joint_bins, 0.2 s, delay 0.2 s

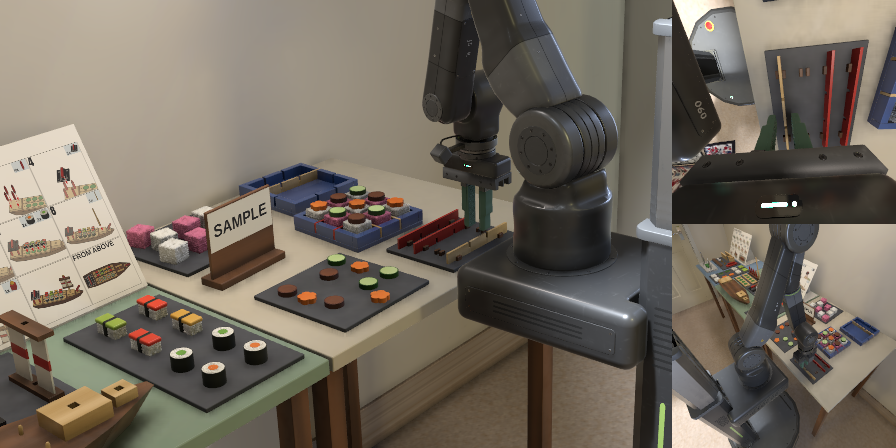R joints 9 37 132 1 12 -98, 288 -99 60, 0 0 -100, 100 -2 0, 21. Torso joints 491. Base. Camera -763 1358 800, 64 -67 -38, -74 -67 -6

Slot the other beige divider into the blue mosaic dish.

128 144 128 131 113 125 48 128 128 128 128
